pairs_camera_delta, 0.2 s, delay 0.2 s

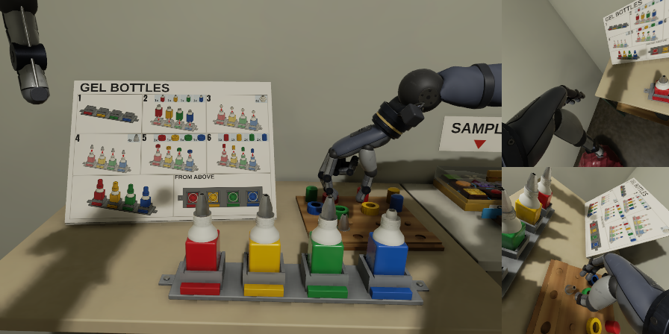R 180 50 730, -2 95 31, -96 -10 27, 32, tips 15 23 124, 24 71 126, 7 70 125, -10 40 66, -21 40 59. L -180 -64 279, -2 95 31, 75 22 -62, 96, tips 15 12 123, 21 -106 124, 4 -106 125, -13 -107 122, -28 -104 102. Base. Camera 351, 2 -95 -31

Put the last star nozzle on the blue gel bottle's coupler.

R: position x=-1 y=+7 z=+3 rotation rx=+0.2 ry=+0.3 rz=+0.0 grip=+1 thumb thumb_x=+0 thumb_y=+0 thumb_z=+0 index index_x=+0 index_y=+0 index_z=+0 middle middle_x=+0 middle_y=+0 middle_z=+0 ring ring_x=+0 ring_y=+0 ring_z=+0 little little_x=+0 little_y=+0 little_z=-1 | L: position x=+0 y=+0 z=+0 | base forward=+0 left=+0 turn_left=+0.0
